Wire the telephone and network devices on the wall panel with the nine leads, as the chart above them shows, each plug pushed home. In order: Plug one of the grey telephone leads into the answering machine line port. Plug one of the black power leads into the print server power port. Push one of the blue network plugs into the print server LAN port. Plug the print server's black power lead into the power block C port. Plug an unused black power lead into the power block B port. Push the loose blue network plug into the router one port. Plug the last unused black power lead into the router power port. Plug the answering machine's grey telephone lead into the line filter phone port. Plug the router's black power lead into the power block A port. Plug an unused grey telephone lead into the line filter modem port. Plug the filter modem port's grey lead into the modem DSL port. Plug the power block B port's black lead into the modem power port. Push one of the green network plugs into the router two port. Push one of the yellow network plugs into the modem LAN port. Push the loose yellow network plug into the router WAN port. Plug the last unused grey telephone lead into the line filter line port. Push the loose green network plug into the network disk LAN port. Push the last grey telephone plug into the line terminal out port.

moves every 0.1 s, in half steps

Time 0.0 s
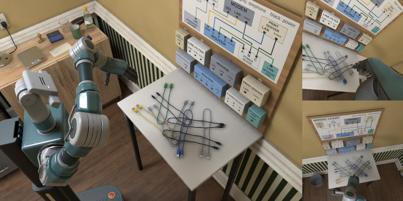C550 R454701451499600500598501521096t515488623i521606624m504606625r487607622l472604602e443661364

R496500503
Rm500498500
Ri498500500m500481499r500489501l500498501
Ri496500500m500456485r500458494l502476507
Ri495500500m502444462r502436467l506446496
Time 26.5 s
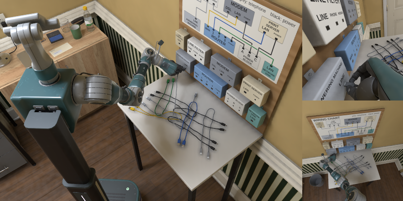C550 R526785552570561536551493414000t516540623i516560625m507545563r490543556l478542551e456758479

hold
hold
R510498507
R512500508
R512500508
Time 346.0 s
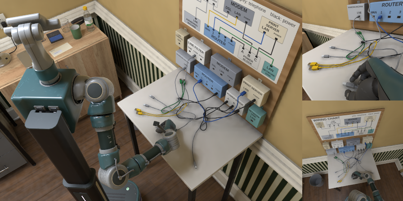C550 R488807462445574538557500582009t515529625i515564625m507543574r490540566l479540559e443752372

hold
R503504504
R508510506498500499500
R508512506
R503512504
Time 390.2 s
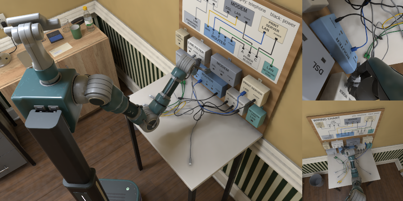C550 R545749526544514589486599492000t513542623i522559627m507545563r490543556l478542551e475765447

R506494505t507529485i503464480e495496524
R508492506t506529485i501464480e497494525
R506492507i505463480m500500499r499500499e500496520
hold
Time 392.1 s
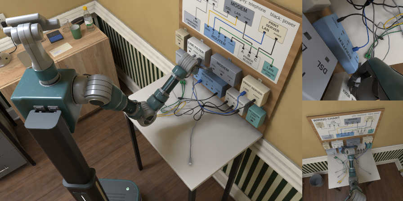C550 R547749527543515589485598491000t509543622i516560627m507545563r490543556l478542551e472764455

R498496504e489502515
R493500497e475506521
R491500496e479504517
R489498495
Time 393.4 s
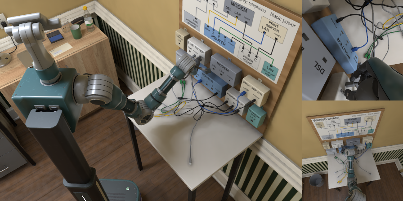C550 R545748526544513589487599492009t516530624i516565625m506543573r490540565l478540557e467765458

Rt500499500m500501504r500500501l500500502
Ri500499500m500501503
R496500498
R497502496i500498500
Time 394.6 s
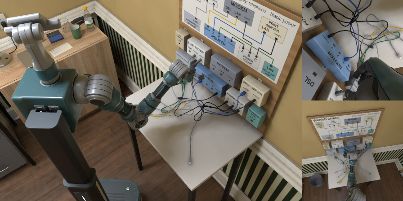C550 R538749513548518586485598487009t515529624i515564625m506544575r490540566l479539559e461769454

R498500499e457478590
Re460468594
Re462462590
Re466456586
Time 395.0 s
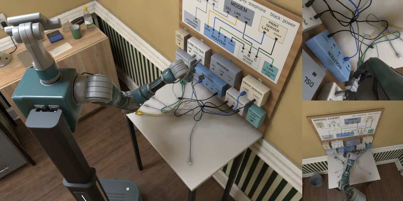C550 R539749514548518586485598487009t515529624i515564625m506544575r490540566l479539559e452763473

R496498498e470448583
Re473442580
Re477436577
Re481430573
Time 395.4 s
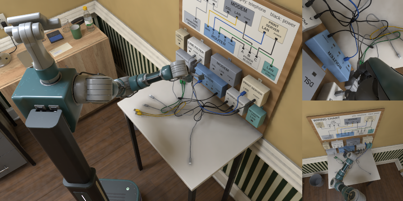C550 R539749514548518586486598487009t515529624i515564625m506544575r490540566l479539559e445752490

R496498498499500502500e485426568
Re490422564
Re492416558
Re495412553
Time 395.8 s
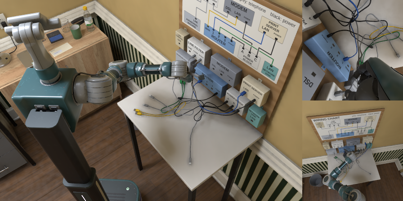C550 R538749514548519586485598487009t515529624i515564625m506544575r490540566l479539559e442735503

Re500410547
R496500498e505404542
Re510400536
Re513398528
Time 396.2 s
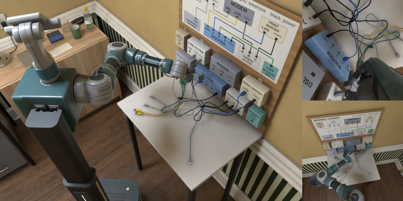C550 R538750514548519586485598487009t515529624i515564625m506544575r490540566l479539559e443716512

Re518394522
Re524392514
Re528396507
R498496499e529398498
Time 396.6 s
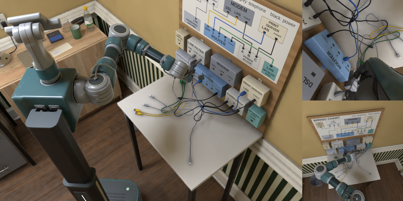C550 R539750513548519586485598487009t515529624i515564625m506544575r490540566l479539559e448694515

Re539398487
Re542396480
R496500498e547402471
R491502487495504502500t500499500i500502500e535418472
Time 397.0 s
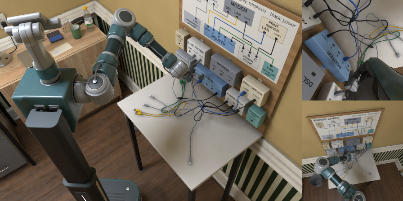C550 R539749514548519586485598487009t515529624i515564625m506544575r490540566l479539559e456672511

R482512454485512504500e509456486
R474520428475520506500e487488500
R474524424470524508500e484492501
R478526430470526508500e487490500
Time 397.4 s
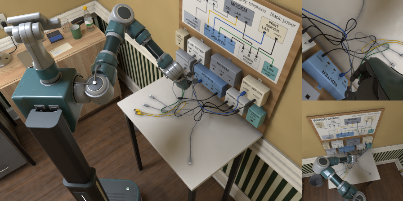C550 R535755499558535573478594472011t515528624i515565625m506544575r490540566l479539559e455666509

R482526434471526511500e488496501
R485524438473526511500
R486522440473526511500
R486524445473526511500
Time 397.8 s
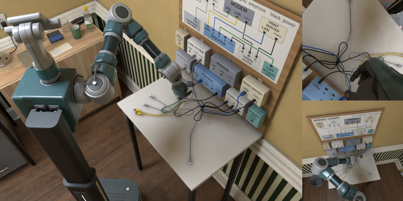C550 R532761486567553553465585460011t515528624i515566625m506544575r490540566l479539559e452665510

R488524446473526511500
R487522448472526513500
R487522448473526514500
R491522449473526514500
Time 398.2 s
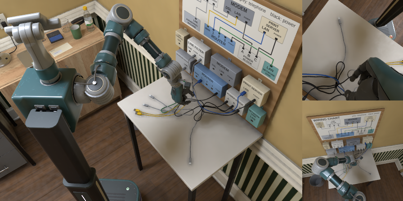C550 R530766475569567528449572453011t515528624i515566625m506544575r490540566l479539559e453666510

R491524449475526515500
R491524449474526517500
R489524448474526517500
R491524449474526517500
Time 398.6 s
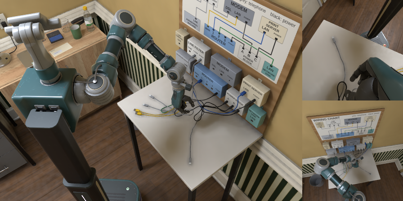C550 R529771465564577506435558451011t515528624i515566625m506544575r490540566l479539559e455674512

R492524447476526518500
R492526446478528518500
R492528446478526518500
R492528446478526518500e544562487
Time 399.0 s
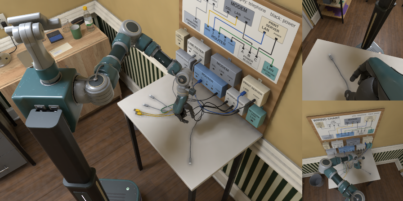C550 R527778452550584478418538458011t515528624i515566625m506544575r490540566l479539559e460688512

R492530446477526520500e540570486
R492532441479526521500e545574479
R491534438481526522500
R493538435482526520500
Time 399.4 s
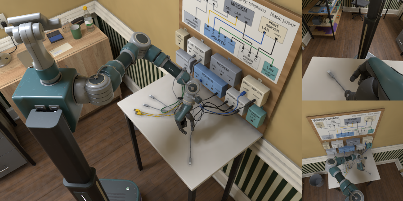C550 R525785439531585457406519470011t515528624i515566625m506544575r490540566l479539559e470702508

R493544430481524522500e548594454
R493550430483524521500e540614444
R495556436485522517500e530616437
R496556447489516515500e521600437
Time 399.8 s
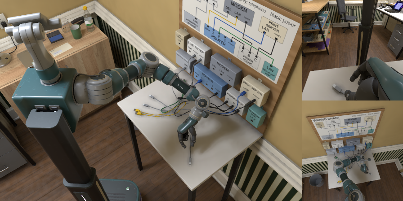C550 R524794426513582444401505484011t515528624i515566625m506544575r490540566l479539559e478723497

R497550465496508509500e510578447
R498538481498504504500e502552463
R499520493e502526481
Re503508493
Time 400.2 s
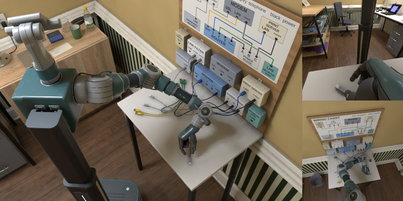C550 R524802421507580441401500488011t515528624i515566625m506544575r490540566l479539559e478735489

hold
R496498498
R499500493
R503504479503502499500
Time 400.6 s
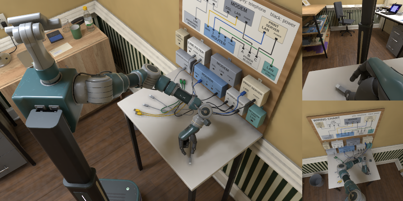C550 R524802421507581441401500488011t515528624i515566625m506544575r490540566l479539559e478735489

R506510469
R505518471500504500500
R502524481500504500500
R500526491
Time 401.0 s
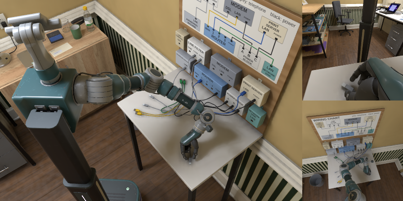C550 R525807416506581442400500491011t515528624i515566625m506544575r490540566l479539559e482737485

R497522496e500520480
R498516499e495522482
R498510499e496520485
R499508497
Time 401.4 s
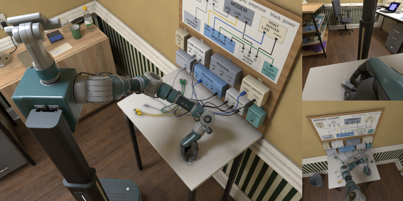C550 R525809416506581442400500490011t515529624i515566625m506544575r490540566l479539559e481741482

R497510496
Rt499499500
hold
Rt498499500
Ri499501500
R499508497501500503500
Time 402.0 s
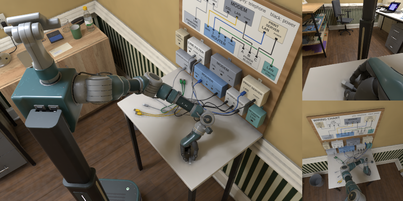C550 R525810416506581442400500491011t516529624i516565625m506544575r490540566l479539559e481742482

R499504497501500507500t497498500
R499502497500500509500t498503500i500497500
R497502496499500506500i500496500
Ri500496500
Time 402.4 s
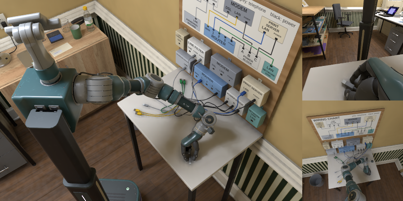C550 R526809416502581441401496490008t517530624i515563625m506544575r490540566l479539559e482742480

Rt498503500i500496500
R495502497t498503500i500496500
Rt498504500i500496500
Rt498504500i500495500
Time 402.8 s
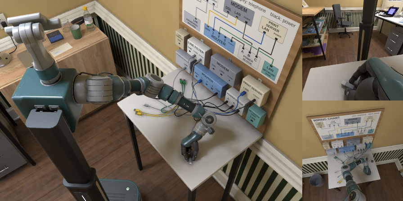C550 R526809416502581441401496491004t517533624i516559625m506544575r490540566l479539559e482742480

Rt498504500i501495500
Rt498502499i500497499
Rt499511496i502490496m500500498r500500498l500500498
Rt500519493i503483492m500500497r500500497
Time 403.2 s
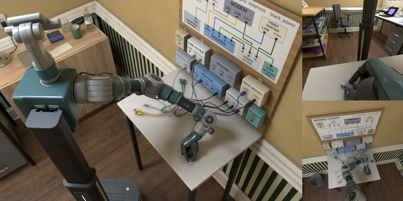C550 R526809416502581441401496491002t517533625i516557626m506544575r490540566l479539559e482742480

Rt500522492i503481492m500500497l501500497
R496502498m500500497r500500497l501501497
R496504498m500500497r500500497
R496502498i504481492m500500497l500500498
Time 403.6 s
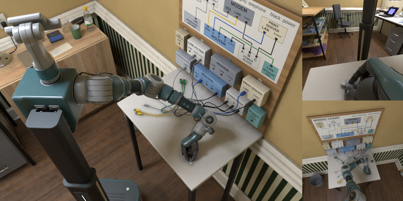C550 R526810416502581441401496491000t517535624i516556625m506544570r490540562l479540555e482742480

R495494497m500500497r500500497l500500498
R493482497
R494466499t503517494m500500497r500501497l500501498
R493454506t502504499i494497499m500500497l500501498
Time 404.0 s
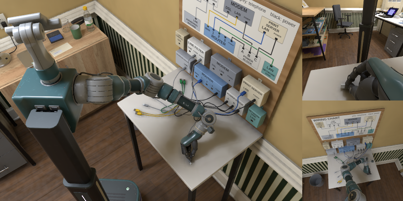C550 R525806416502581441401495491000t513547620i524546622m506544567r490540559l479540553e481741482

R497440516t503500501i494499500m500500497e501470527
R499428530t502493504i493507503m500500508r500499508l500499507e500462533
R504416548t505496503i498502502e496456538
R507412561500498500500t505499503i499501502e490454540
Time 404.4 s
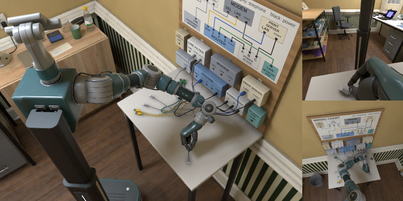C550 R525792422502581441401495490000t511541623i517552625m506543571r490540564l479539558e479733490

R507414565t504500500i500499500e491452538
R503444541499498502500t503511497i502489496m500500499r500501499l500500499
R500478513t503518493i503484493m500500497r500500497l501500497
Rt502507499i500498500
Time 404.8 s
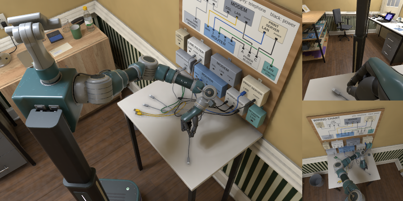C550 R526780432502581442401495489000t513539625i518548624m506544572r490540565l479539558e477727495

Rt502505500i499503501m500500497r500500497
Rt502504499m500499500r500501500l500500501
Rt502503499i500502500m500500502r500501502
Rt502505498i501498499
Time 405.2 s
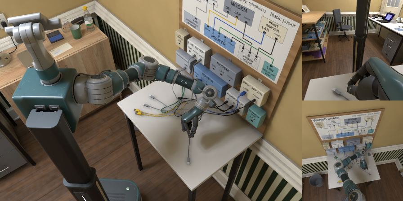C550 R527780431502581441401495489000t513540625i517551626m506543571r491541563l479539558e477727495

Rt502506498i501497499m500500501r499500500
Rt502503499i500501500r499500500
Rt502502499i500502500m500500501l500500501
Rr500500501
Rt501503499
Rt501504499i500501500
Rt501505499
hold
Ri500502500
Rt502503499
Ri500503500
Rt501503499
Rt501504499i500502500
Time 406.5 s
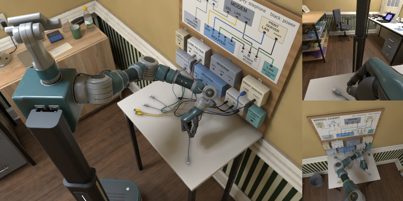C550 R527780431502581441401495489000t513539624i518550625m506544573r490541565l478539558e477727495

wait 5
Rt501503499
hold
hold
Rt501504499
hold
hold
hold
hold
Rt501503499
Ri500502500
hold
Rt501504499
hold
Rm500500499l500500499
hold
hold
Rt501503499
Rl501500500
hold
Rt501504499i500502500
Rr500500499
hold
Ri500502500
Rt501503499
hold
hold
Rt501504499i500502500
hold
Ri500502500
Ri500502500
Rt501503499
hold
hold
Ri500502500
Rt501504499i500502500
Ri500502500m500500499
Ri500502500r500500499
Ri500502500l500500499
hold
hold
Rt501503499
hold
hold
Ri500502500
Rt501504499i500502500
Ri500502500
Ri500502500
Ri500502500
Ri500502500
Rt501503499i500502500
hold
Ri500502500
Ri500502500
Rt501504499i500502500
Ri500502500
Ri500502500
Ri500502500
Ri500502500
Rt501503499i500502500
Ri500502500
Ri500502500
Ri500502500
Rt501504499i500502500m500500499
Ri500502500r500500499
Ri500502500
Ri500502500
Ri500502500
Rt501503499i500502500
Ri500502500
Ri500502500
Ri500502500
Ri500502500
Rt501504499i500502500
Ri500502500
Ri500502500
Ri500502500
Ri500502500
Ri500502500
Rt501503499i500502500
Ri500502500
Ri500502500
R495502496i500503500
R490516489501500498500t500497499i499507501m500500501r500500501
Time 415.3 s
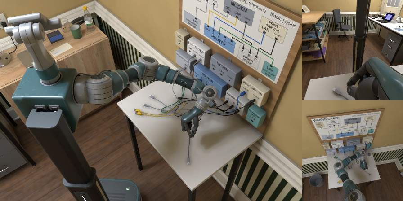C550 R526780431502581441401495489000t513539624i519549625m506544571r490540563l479539557e477727495

R483532481502498496500t500489500i498515502m500500503r500500502l500500502
R475548473504498495500t500486500i498520501m500500504
R474560470504498495500t501489500i498517500r500500502
R483566470504498495500t501495500i499509498
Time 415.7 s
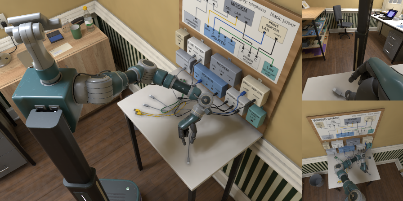C550 R523788427504582443401497488010t513528624i517563628m506544574r490540565l478539559e475732494

R492562474504498495500i499502499r500500501e506526478
R497550479t501501501e509518480
R498536486e508514484
R499518493
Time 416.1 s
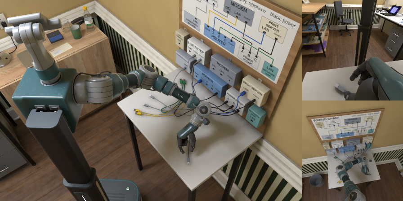C550 R522801422507583444401500487015t515526624i516568626m506544575r490540566l478539559e475737490

Rt500501500i499499500
hold
hold
R499502484501494498500t500501500
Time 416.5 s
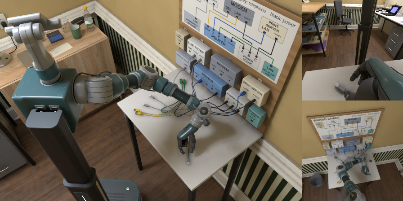C550 R522802422507583445401500487013t515527624i515567626m506544575r490540566l478539559e476737490

R501508470501488498500
R500518467500484500500
R499526475500484500500
R497528488
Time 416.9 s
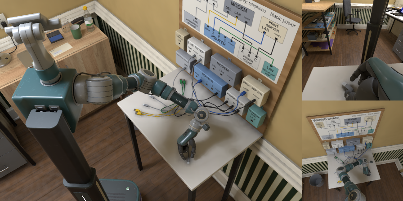C550 R523806416513583446403500476013t515528624i515567626m506544575r490540566l478539559e474741488

R498524495501496498500
R498518499
R498512499
R496508498500500500500
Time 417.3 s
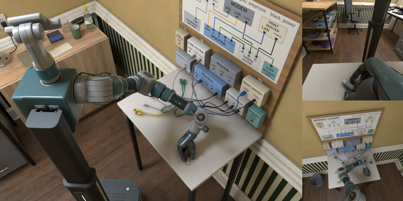C550 R523809416514583446403501476013t515528624i515567626m506544575r490540566l478539559e473743487

R496510498
hold
R499510497
Rt499501500i499500500
Ri499500499
R499508497
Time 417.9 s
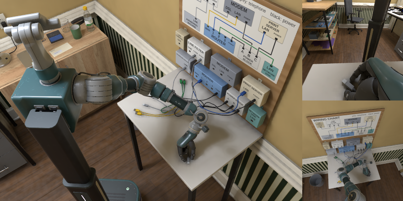C550 R523809416514583445403500476012t516528624i516567625m506544575r490540566l478539559e473743486

R499502502t498501500
R498496504t498501500
Rt499506498i500495499m500500498r500500499
R497500501t500512497i502489498m500500497r500500497l501500497
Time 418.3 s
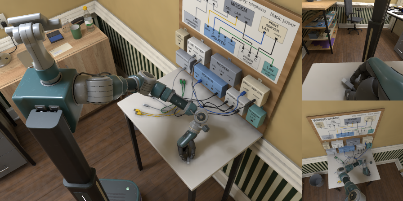C550 R523809417514583446403500476007t515532624i515564624m507544574r490540565l478539559e473743487

Rt500498500i500501501m499500500r500500501l500500501
Rt500500501i500500501m500500501r500500501
Rt500501500i500498499m500500501l500500501
Rt500510498i501489497m500500497r500500497l501500497
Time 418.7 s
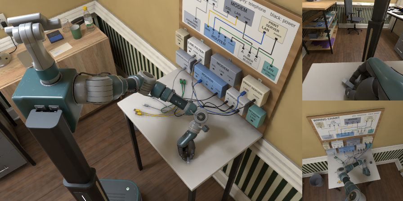C550 R523809417514583446403501476003t516534624i516561624m506544574r490540566l478539559e473743487

Rt500510497l501500497
Rt500505499i500495499m500500497
Rt501505499i501495499m500500497r500500497l501501498
Rt501506498m500500497l501501498
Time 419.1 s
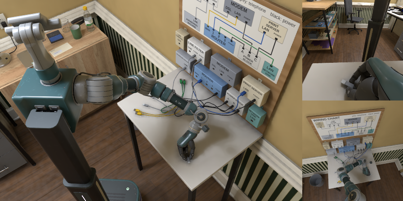C550 R523809417514583446403501476001t515536623i516559625m506544569r490540562l479540556e473743487

R496500498t501507498i501493498m500500497r500500497l500500498
Rt501508498m500500497r500500497l500500498
Ri501492497m500500497l500500498
Rm500500497r500501497l500501498
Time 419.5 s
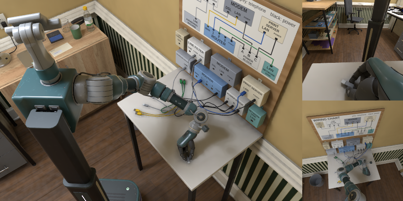C550 R523809417514583446403501476000t516536624i516559624m506544566r490540559l479540553e473743487

Ri501491497m500500497l500501498
Rt500508497m500501498
R499496497m500501498r499501499l500501499
R499488497
